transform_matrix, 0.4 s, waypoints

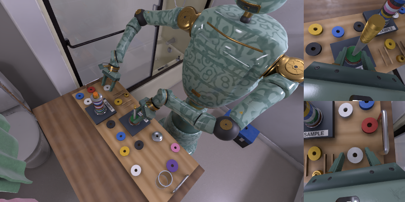R 470 -435 869, 52 10 -85, 17 -99 -1, 62. L 482 -128 904, 59 -32 -74, -50 -87 -3, 43. Base. Camera 734 177 1597, -46 -38 -80, -74 67 11
right matrix: 0.835 0.168 0.524 0.470 0.138 -0.986 0.095 -0.435 0.533 -0.007 -0.846 0.869; gripper: 0.062
left matrix: 0.634 -0.498 0.592 0.482 -0.384 -0.867 -0.318 -0.128 0.671 -0.026 -0.741 0.904; gripper: 0.043
base: 0.000 0.000 0.000

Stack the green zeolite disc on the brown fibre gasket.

right matrix: 0.835 0.168 0.524 0.470 0.138 -0.986 0.095 -0.434 0.533 -0.007 -0.846 0.869
left matrix: 0.634 -0.496 0.594 0.483 -0.384 -0.868 -0.315 -0.127 0.672 -0.028 -0.740 0.895; gripper: 0.037
